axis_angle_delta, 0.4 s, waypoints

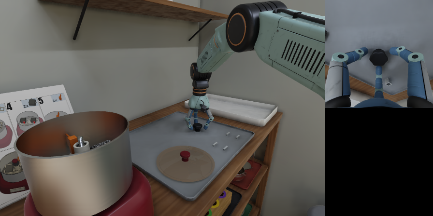R 450 -470 32, 1 0 -100, 100 7 1, 58, tips 0 -37 146, 32 18 146, -32 18 146. Base. Camera 166 258 385, 52 -79 -33, -84 -54 -2

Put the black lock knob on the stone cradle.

position: 0.0 0.0 0.0; gripper: 4.3; thumb: 0.0 0.7 0.0; index: -0.7 -0.4 0.0; middle: 0.7 -0.5 0.0
base: 0.0 0.0 0.0
